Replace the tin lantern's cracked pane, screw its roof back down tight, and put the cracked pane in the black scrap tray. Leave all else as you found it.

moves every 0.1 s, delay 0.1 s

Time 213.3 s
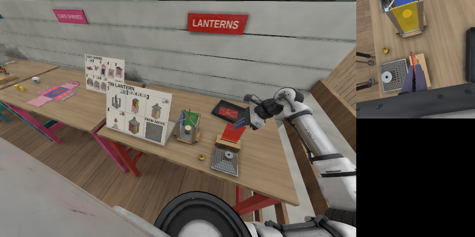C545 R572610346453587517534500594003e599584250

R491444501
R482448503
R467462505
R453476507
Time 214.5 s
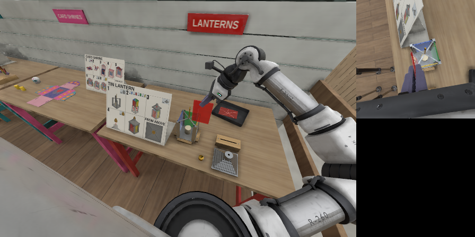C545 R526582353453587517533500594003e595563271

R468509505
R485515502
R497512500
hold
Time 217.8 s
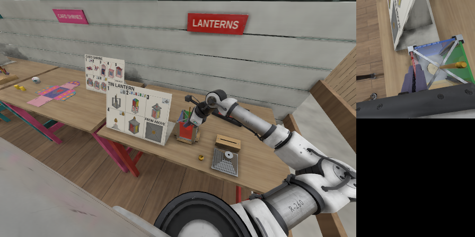C545 R512620355453587517533500594003e595579275

hold
hold
R500504500499500500515
hold
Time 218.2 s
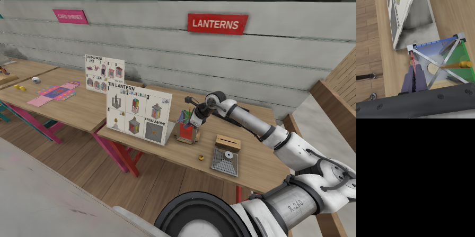C545 R512621356453587517533499594003e595579275

hold
hold
hold
hold
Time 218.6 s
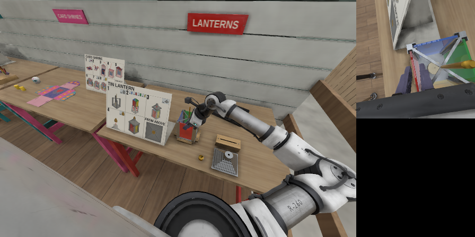C545 R512621355453587516533500594019e595579275

hold
R500490500
R500478500
R500462500
R500453500
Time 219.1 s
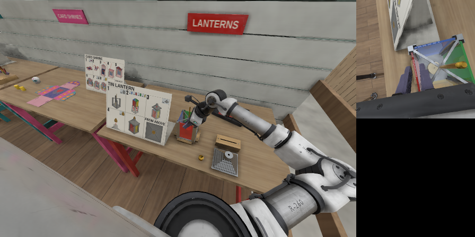C545 R512617355453587516533500594019e595577276

R500447500
R502447499
R512455491499500497500
R525467482498500493540
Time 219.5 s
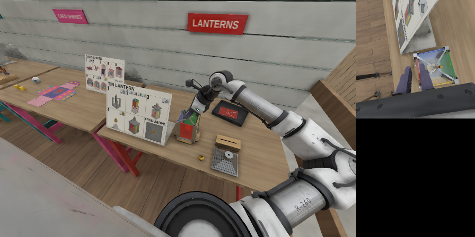C545 R513598355453587516533500594019e594567277

R538483474496500490540
R545494469495500488540
R548501467495500487540
R548502467495500486531
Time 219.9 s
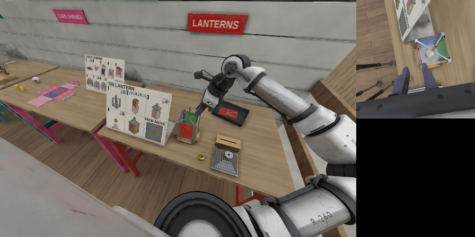C545 R526589346464593513533500594036e595559267

R549502467495499486500
R549503467495499486500
R549506467495500486500
R547511468495500485500
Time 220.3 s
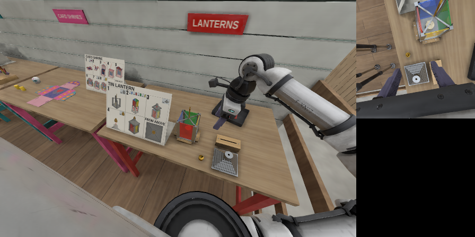C545 R545589333482598507533500595067e597556253

R541524472495500487500
R533536478496500491500
R521547486
R510551493
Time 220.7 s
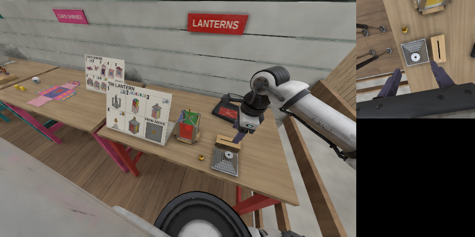C545 R560596322497600501533500594067e597557240

R503553498500500499500
R501551500
R500541500
R500529500
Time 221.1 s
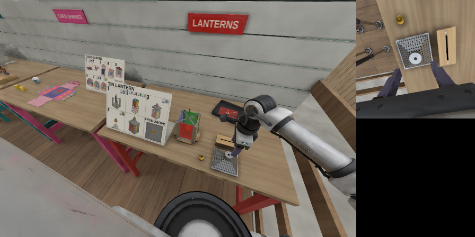C545 R564618319500600500533500595067e599567237

R500514500
R500505499
hold
hold
